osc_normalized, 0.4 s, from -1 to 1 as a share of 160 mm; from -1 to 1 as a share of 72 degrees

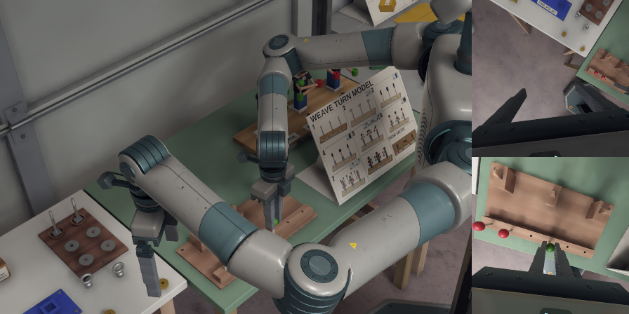R 472 5 76, 0 0 -100, -47 -88 0, 20. L 628 429 380, 0 0 -100, 0 -100 0, 128. Base. Camera 304 1227 1357, 16 -74 -65, -98 -17 -5

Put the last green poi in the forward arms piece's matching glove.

[0.007, -0.048, 0.434, 0.000, 0.000, 0.000, 0.84, 0.000, 0.000, 0.000, 0.000, 0.000, 0.000, -1.00, 0.000, 0.000, 0.000]
